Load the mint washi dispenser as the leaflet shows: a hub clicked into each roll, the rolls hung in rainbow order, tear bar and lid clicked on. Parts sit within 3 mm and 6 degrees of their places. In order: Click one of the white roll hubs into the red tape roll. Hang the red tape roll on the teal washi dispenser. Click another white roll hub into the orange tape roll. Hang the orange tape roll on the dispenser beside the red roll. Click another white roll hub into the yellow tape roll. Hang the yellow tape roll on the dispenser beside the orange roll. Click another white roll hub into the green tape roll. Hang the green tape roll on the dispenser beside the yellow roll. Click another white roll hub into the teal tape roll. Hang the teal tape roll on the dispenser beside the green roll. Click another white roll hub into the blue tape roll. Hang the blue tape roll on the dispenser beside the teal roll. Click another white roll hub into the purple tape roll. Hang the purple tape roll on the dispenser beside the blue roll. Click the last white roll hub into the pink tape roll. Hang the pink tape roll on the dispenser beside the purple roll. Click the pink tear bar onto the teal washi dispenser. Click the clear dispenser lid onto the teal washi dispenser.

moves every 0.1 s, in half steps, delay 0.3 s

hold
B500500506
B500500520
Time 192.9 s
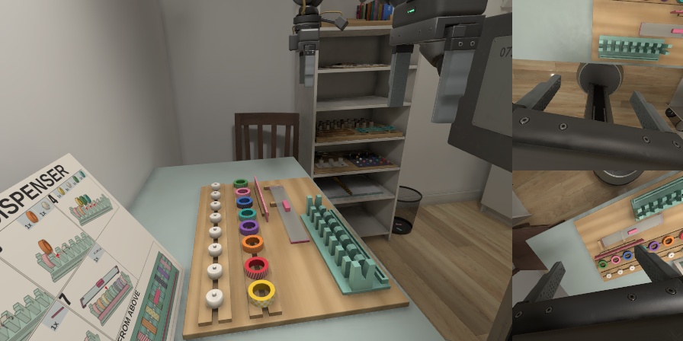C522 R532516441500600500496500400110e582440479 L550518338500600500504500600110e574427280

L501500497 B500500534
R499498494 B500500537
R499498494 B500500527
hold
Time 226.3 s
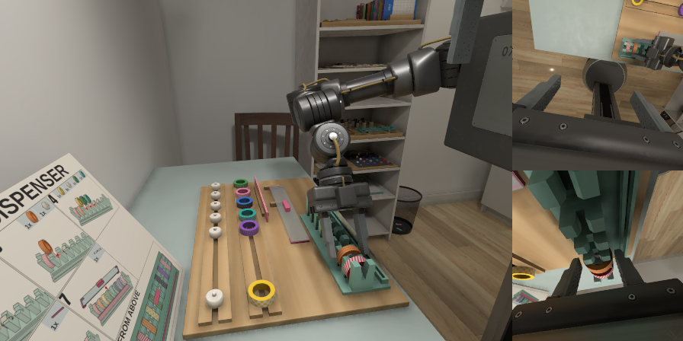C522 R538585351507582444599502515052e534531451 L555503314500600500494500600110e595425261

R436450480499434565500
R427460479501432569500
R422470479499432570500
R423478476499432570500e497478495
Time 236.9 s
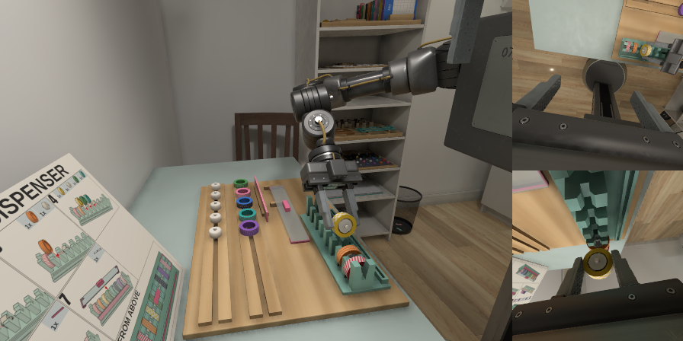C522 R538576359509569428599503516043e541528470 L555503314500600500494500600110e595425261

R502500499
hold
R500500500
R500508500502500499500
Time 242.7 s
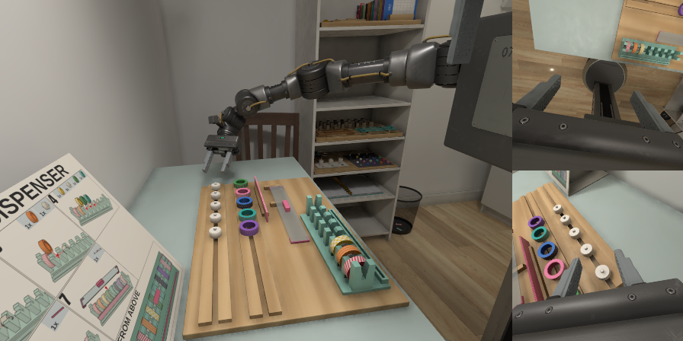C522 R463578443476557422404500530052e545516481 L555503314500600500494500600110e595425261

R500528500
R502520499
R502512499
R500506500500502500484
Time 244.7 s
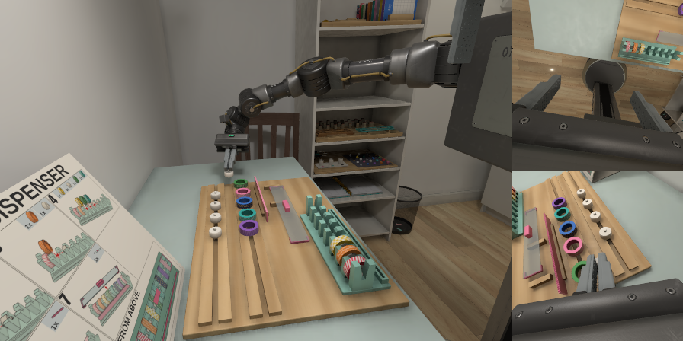C522 R475579451492557418400499509005e547513483 L556503314500600500494500600110e595425261

R513504503500488500500
R504502500
hold
hold
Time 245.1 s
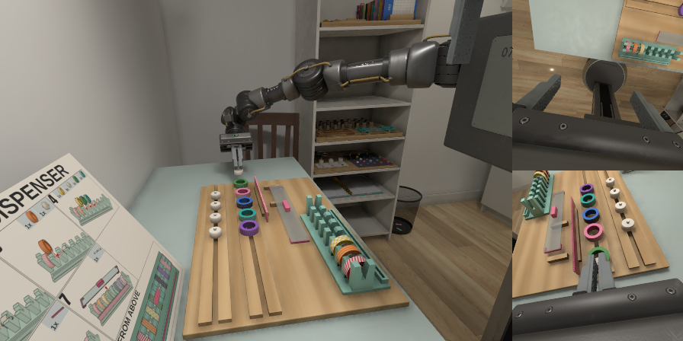C522 R482580454510557419401500488005e543515477 L555503314500600500494500600110e595425261

R503498483
R504500469
R505502466
R504504469
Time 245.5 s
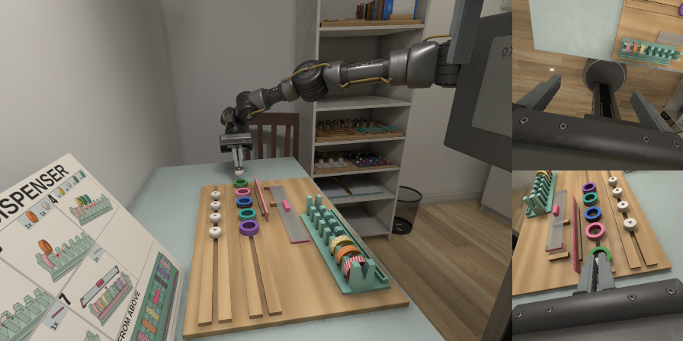C522 R482580454511557419401500487005e542516477 L555503314500600500494500600110e595425261

R502510481
R501516493
R501520497
R499520498
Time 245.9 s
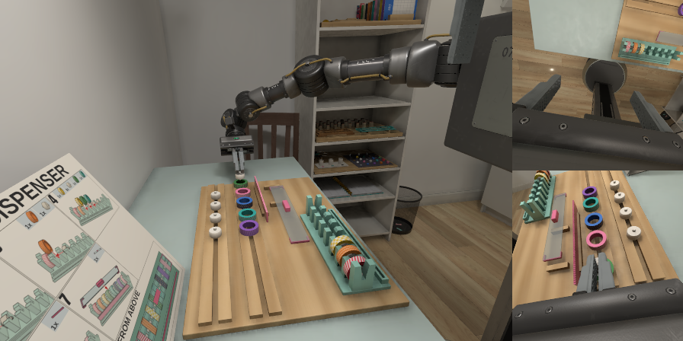C522 R483580447511557419401500486005e543513479 L556503314500600500494500600110e595425261

R500522500
R502526499
R500524500
R500522500
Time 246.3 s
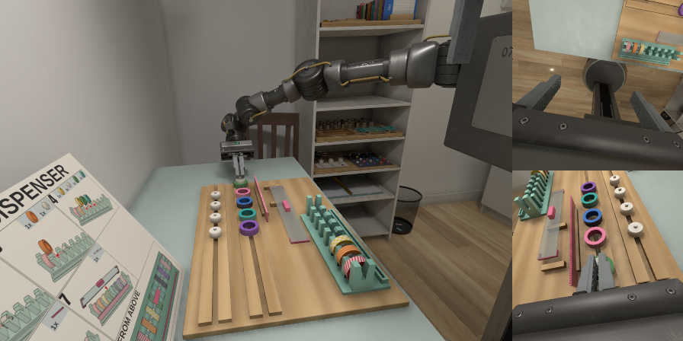C522 R483585447511557419401500486005e543515478 L555503314500600500494500600110e595425261

R500524500
hold
hold
R500508500
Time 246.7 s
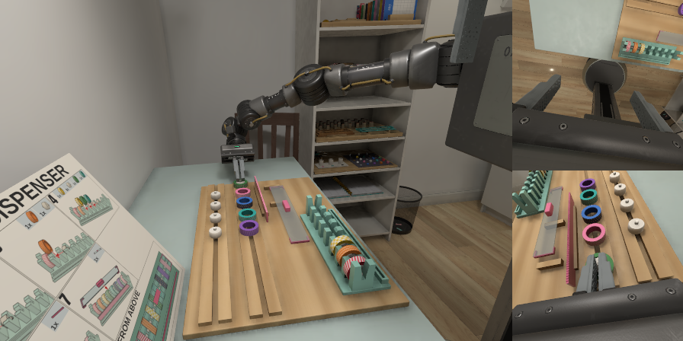C522 R483587447510556418401499486005e542520476 L556503314500600500494500600110e595425261

R500498500504500498540
R500496500504500498540
R502496499502500499540
R502496499500500500529
hold
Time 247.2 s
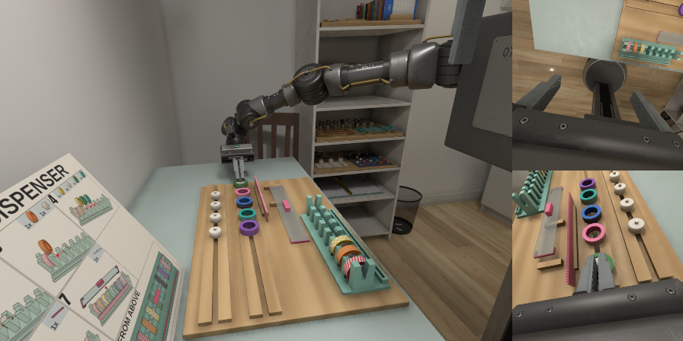C522 R483587446511557418401500486009e543518476 L556503314500600500494500600110e595425261

hold
R500502500
R500514500
R503524501
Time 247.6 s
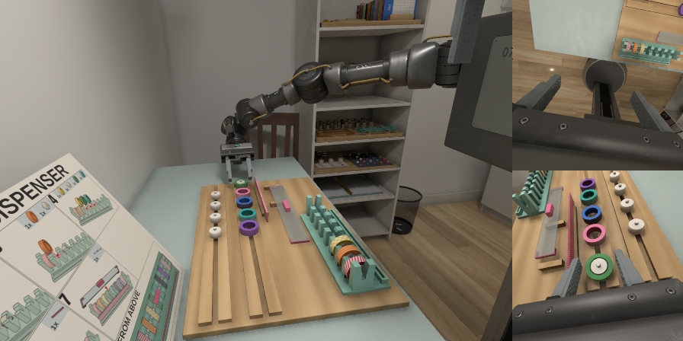C522 R483586446511557419401500486053e543518477 L556503314500600500494500600110e595425261

R502520499
R500510500500500500477
hold
hold
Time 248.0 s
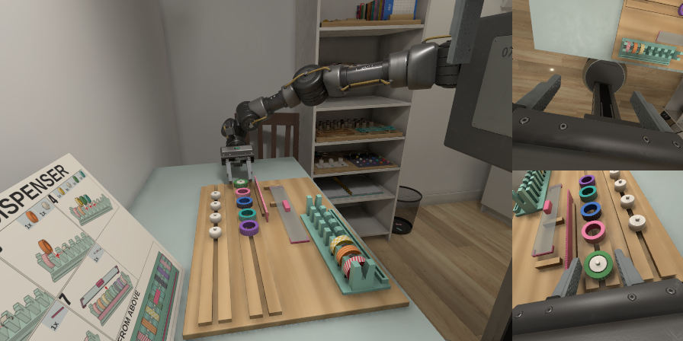C522 R483589447511557419401500486053e542520476 L556503314500600500494500600110e595425261

hold
R499496498
R501486497
R502472495502502499500
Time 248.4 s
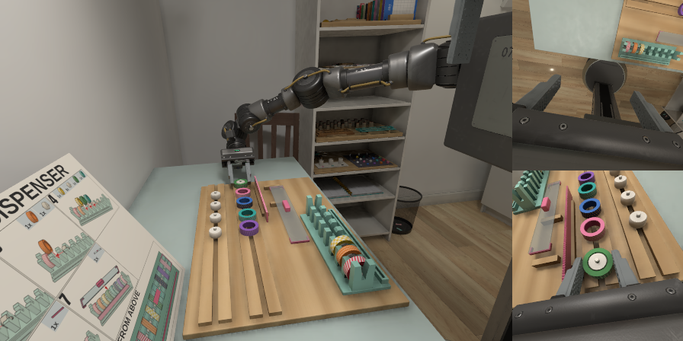C522 R483591447511557419401500486044e542521475 L555503314500600500494500600110e595425261

R513450480502510490500
R523434466504520476500
R535432449504536455500
R543442434507548438500
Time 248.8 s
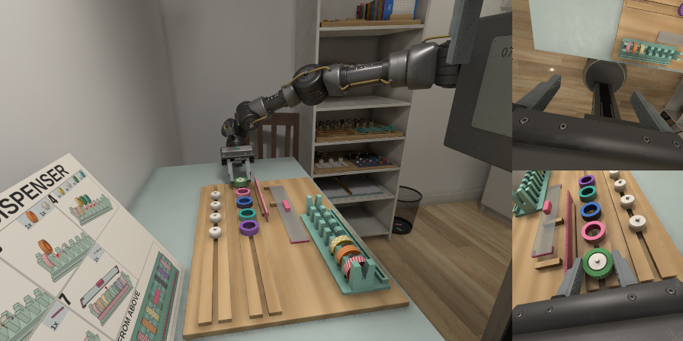C522 R483589446511557419401500487044e543518477 L555503314500600500494500600110e595425261

R547454425508554431500e543498550
R550462421509558428500
R552472420511558428500
R554478419509558428500
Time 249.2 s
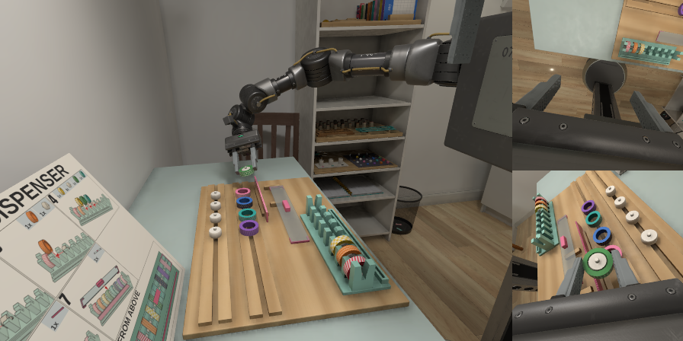C522 R490575435508558419405530512044e550506488 L556503314500600500494500600110e595425261

R554484417509558428500
R554488417509558428500
R554492417507558429500
R556496416507558429500e490516489
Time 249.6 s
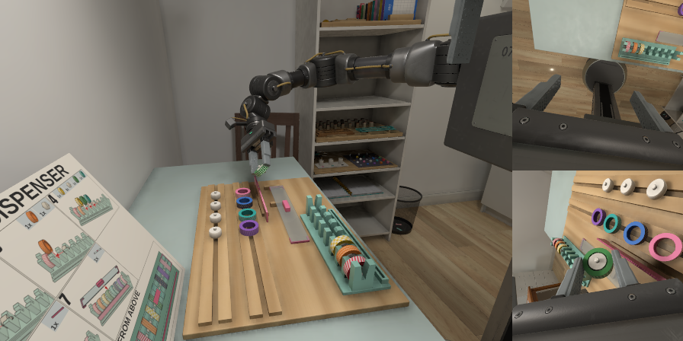C522 R501568418504561421446568550044e558510496 L555503314500600500494500600110e595425261

R557500418509558428500e481514480
R559504417509558428500e476514474
R559508417508560427500
R559512417508560427500
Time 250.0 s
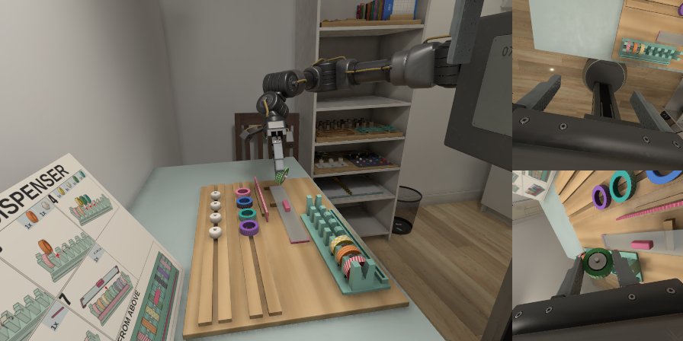C522 R513566400503564423511576564044e558514496 L555503314500600500494500600110e595425261

R559518417511558428500
R557524422510556430500
R546532436507552438500
R536538451505542448500
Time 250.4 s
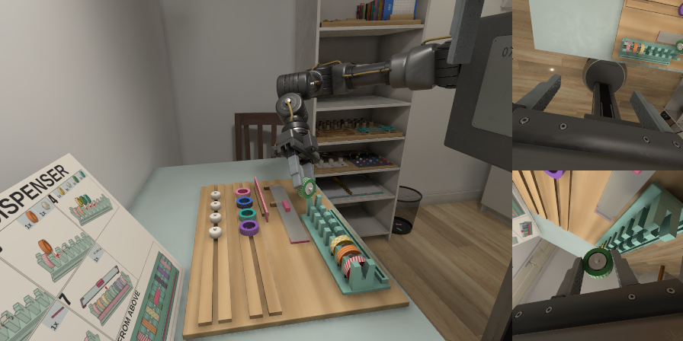C522 R525568382505567426572549549044e552519489 L556503314500600500494500600110e595425261

R521534471504526467500
R508524489503510487500
R504512498501502497500
R502504499
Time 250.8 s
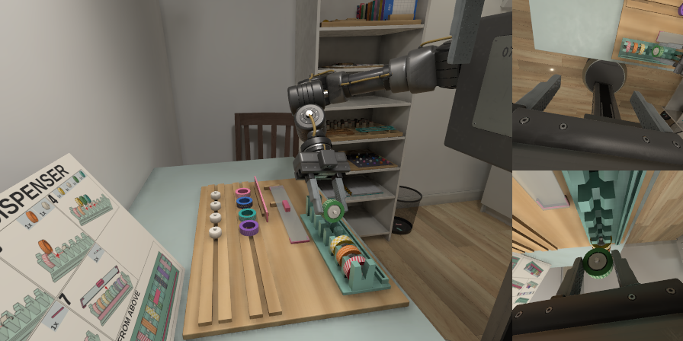C522 R536575368509568427598506518044e546527478 L555503314500600500494500600110e595425261

hold
hold
R498506501
R499512503
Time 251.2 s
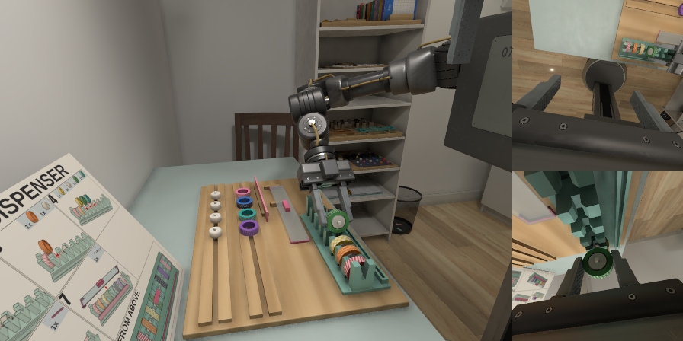C522 R537578367510568428599500514044e545529477 L555503314500600500494500600110e595425261

R499510503
R500506504500502500500
hold
R501500502
R500504500
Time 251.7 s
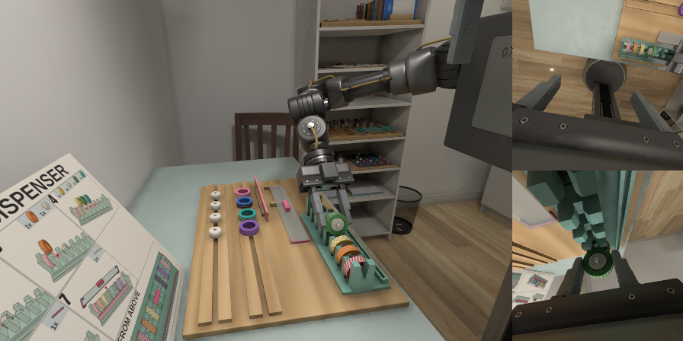C522 R537580367510568428599500514044e546530477 L555503314500600500494500600110e595425261

R500508500
hold
hold
hold
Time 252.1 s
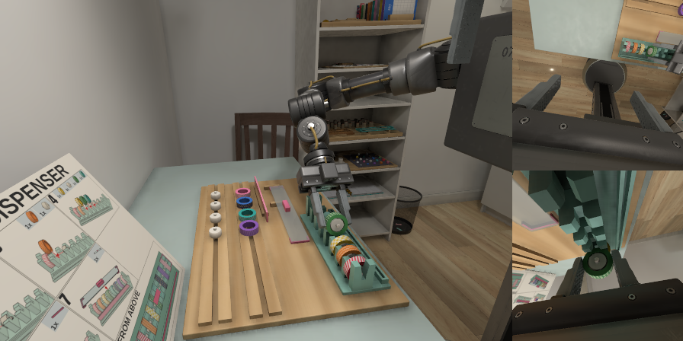C522 R537580367509568428599500513044e546530477 L556503314500600500494500600110e595425261

R502504499507500501500
R501508497514500502500
R501512497519500502500
R498514496517500503500
